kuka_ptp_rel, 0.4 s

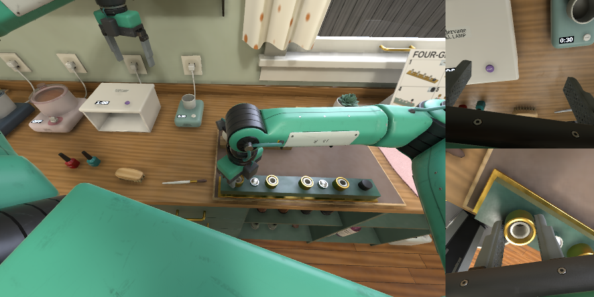R joints 88 9 -89 121 -91 92 53, 353 58 930, 1 0 -100, 86 -52 1, 35. L joints 128 66 -112 93 106 -102 26, 555 468 1119, 0 0 -100, 0 -100 0, 110. Torso joints 580. Base. Camera 126 26 1363, 58 20 -79, 32 -95 0

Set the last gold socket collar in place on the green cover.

R: PTP_REL {A1 -0.37, A2 -0.01, A3 -0.47, A4 -0.12, A5 -0.52, A6 -0.28, A7 -0.10}
R: GRIP(45.0)
